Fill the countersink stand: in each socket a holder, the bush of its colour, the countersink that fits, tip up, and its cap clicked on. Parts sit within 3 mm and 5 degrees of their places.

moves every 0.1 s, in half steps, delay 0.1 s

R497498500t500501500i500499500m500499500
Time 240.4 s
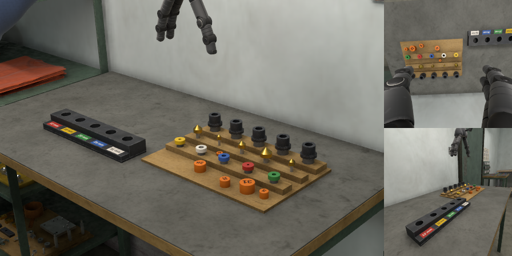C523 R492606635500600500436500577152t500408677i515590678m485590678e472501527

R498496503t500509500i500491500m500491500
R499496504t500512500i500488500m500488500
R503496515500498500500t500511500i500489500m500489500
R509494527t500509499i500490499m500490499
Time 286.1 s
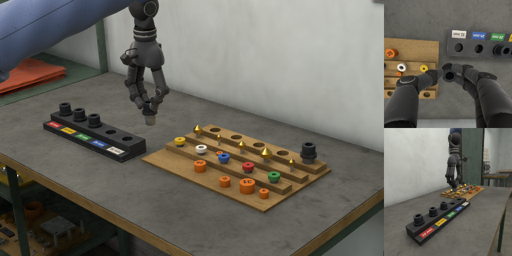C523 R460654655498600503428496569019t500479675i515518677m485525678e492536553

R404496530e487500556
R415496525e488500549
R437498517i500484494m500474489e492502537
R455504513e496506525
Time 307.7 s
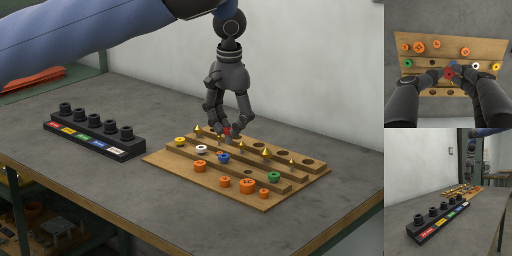C523 R513656612497600505428495569014t500481675i515516677m485519678e495545504

R411496563e505492549
R410494564503500500500e504494554
R410496564e503492558
R410496564503500500500e502492562
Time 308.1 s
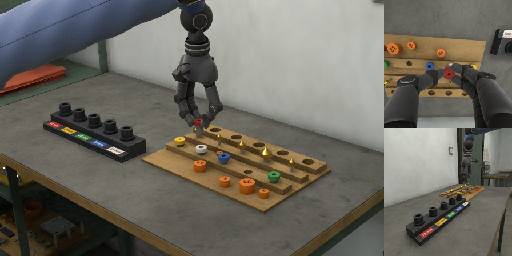C523 R495655626499600506428495570014t500481675i515516677m485519678e496541516

R411498563e501494564
R410498564503498500500e499494570
R411498563503498500500e496494570
R410494564503500500500e494492574
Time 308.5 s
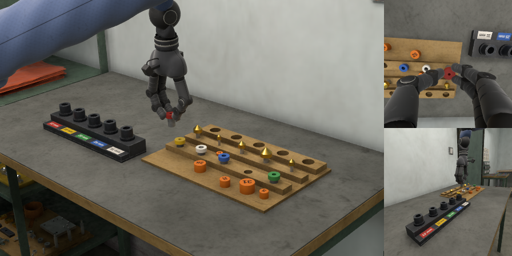C523 R476655640500600507428495569014t500481675i515516677m485519678e495538532

R410496564503500500500e492494580
R411496563503500500500e489494580
R411498563503500500500e485496582
R410498564503500500500e481496584
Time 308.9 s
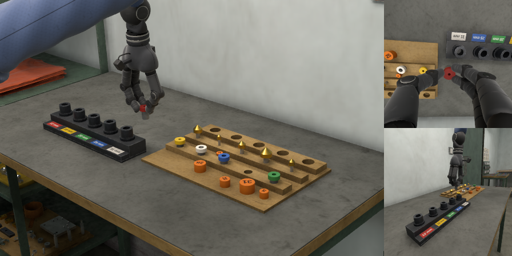C523 R458655653501600508428495569014t500481675i515516677m485519678e493536550

R411496563503500500500e478496584
R411496563e476498587
R408498563503500500500e472500589
R410498564e467500588
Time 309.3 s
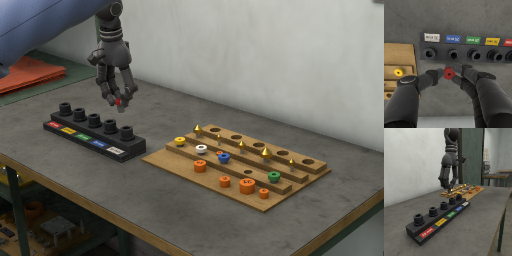C523 R440655667502600509428495569014t500481675i515516677m485519678e487533570

R411496563504498498500e461500586
R410496564e457500588
R410498562e454500586
R410496564503500500500
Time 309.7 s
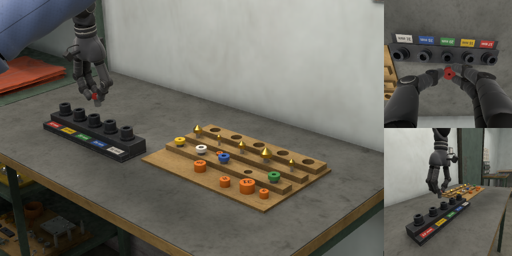C523 R422655680503599511427495569014t500481675i515516677m485519678e478532589

R414498560
R420498555501500498500
R429498549501500498500e454502563
R445498539503500500500e461500548
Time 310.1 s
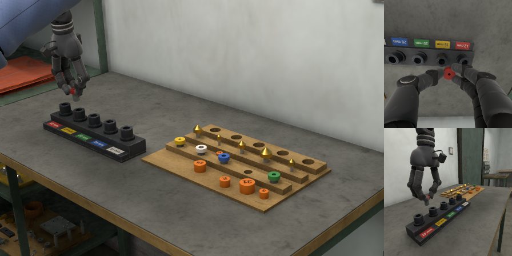C523 R404655693504599511428495569014t500481675i515516677m485519678e467532607

R462502526503500500500
R477506513
R489510504
R496510502
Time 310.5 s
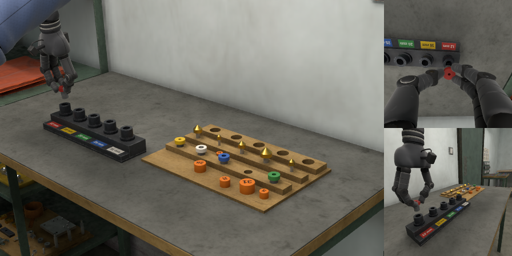C523 R396656700505599512428495569014t500481675i515516677m485519678e461532615

R497510500
R497506500
hold
hold
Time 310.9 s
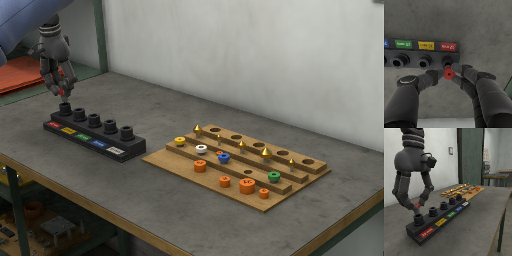C523 R395658700504599512428495569014t500481675i515516677m485519678e461534616

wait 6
R498500499
hold
hold
hold
